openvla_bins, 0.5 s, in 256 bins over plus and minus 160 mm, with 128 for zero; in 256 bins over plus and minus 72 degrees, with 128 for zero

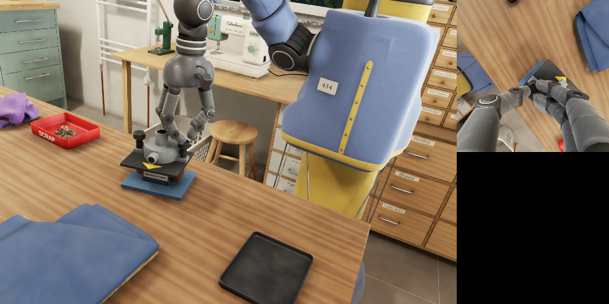R -97 -47 784, -12 88 47, -88 12 -45, 9, tips 0 -16 177, 15 15 178, -15 15 178. Camera 1285, 11 -88 -46

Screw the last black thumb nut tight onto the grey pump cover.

128 137 131 123 167 149 15 128 128 128 128 129 128 128 128 128
